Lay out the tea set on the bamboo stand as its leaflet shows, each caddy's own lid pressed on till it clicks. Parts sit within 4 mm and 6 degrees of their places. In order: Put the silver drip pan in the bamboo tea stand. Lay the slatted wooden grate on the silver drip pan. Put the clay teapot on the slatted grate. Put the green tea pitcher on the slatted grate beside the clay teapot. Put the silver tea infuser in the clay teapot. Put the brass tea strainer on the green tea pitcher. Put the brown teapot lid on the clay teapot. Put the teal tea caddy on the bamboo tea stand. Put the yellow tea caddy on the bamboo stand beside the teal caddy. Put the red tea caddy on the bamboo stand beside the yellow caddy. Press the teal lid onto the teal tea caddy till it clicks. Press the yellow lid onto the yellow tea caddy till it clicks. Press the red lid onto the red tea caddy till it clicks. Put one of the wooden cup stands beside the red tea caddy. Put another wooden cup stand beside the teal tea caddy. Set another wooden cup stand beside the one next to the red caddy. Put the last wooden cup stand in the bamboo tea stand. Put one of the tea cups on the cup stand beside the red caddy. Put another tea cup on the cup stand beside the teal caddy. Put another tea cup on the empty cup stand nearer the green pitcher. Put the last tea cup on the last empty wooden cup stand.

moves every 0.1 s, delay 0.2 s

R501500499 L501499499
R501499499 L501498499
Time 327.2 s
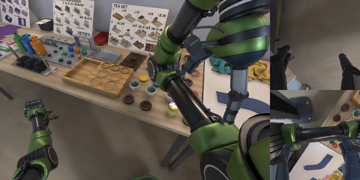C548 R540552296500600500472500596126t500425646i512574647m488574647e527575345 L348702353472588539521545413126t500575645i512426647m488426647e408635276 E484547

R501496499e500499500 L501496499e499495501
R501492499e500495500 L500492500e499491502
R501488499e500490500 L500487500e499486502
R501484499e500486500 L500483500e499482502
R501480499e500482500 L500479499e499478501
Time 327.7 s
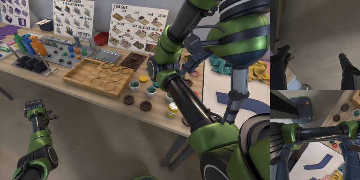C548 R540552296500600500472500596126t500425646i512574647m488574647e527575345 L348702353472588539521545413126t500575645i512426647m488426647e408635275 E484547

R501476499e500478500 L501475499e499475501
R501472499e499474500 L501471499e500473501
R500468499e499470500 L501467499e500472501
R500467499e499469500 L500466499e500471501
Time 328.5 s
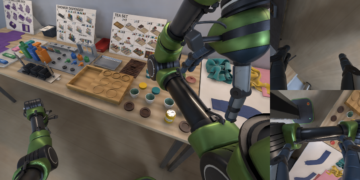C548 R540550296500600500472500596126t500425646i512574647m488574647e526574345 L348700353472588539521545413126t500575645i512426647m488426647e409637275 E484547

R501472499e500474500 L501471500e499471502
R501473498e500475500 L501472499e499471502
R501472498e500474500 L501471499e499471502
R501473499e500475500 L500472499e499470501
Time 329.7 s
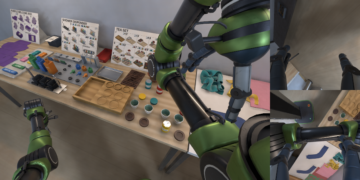C548 R540550296500600500472500596126t500425646i512574647m488574647e527574345 L348700353472588539521545413126t500575645i512426647m488426647e409637275 E484547

R501471499e500473500 L501470499e499470502
R501471499e500474500 L500470499e499470502
R501473498e500475500 L500472499e499470502
R501472498e500474500 L500471499e499470502
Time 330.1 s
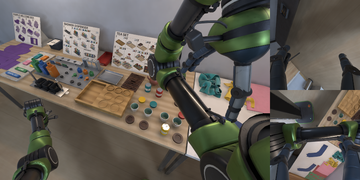C548 R540550296500600500472500596126t500425646i512574647m488574647e527574345 L348700353472588539521545413126t500575645i512426647m488426647e409637275 E484547

R501472498e500474500 L501471500e499470502
R501472499e500475500 L501471500e499470502
R501472499e500474500 L501471499e499471502
R501473499e500475500 L501472499e499471502
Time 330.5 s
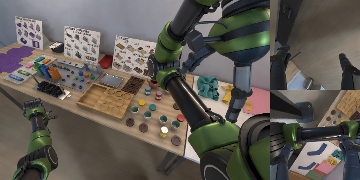C548 R540550295500600500472500596126t500425646i512574647m488574647e527574345 L348700353472588539521545413126t500575645i512426647m488426647e409637275 E484547

R501472499e500474500 L501471499e499471502
R501473499e500476500 L501472499e499471502
R501473499e500476500 L501472499e499471502
R501473499e500476500 L500473499e499471502
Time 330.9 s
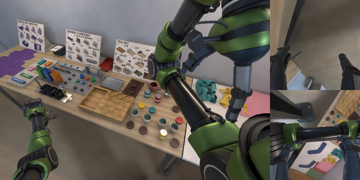C548 R540550295500600500472500596126t500425646i512574647m488574647e527574345 L348700353472588539521545413126t500575645i512426647m488426647e409637275 E484547

R501473499e500476500 L500473499e499471502
R501473499e500475500 L500472499e499471502
R501473498e500475500 L501471499e499471502
R501473498e500475500 L501472499e499471502
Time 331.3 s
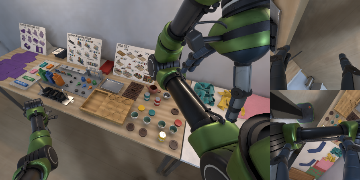C548 R540550296500600500472500596126t500425646i512574647m488574647e527574345 L348700353472588539521545413126t500575645i512426647m488426647e409637275 E484547

R501473498e500475500 L501472499e499471502
R501473499e500475500 L501472499e499471502
R501473499e500475500 L501472499e499471502
R501474499e500477500 L501473499e499471502
